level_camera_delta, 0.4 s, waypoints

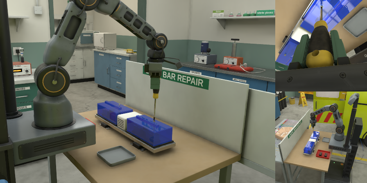R 80 244 1137, 0 100 1, -9 1 -100, 33. Base. Camera 513, 0 23 97, 100 -2 0

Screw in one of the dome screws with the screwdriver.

R498500498499391500484 B501500499
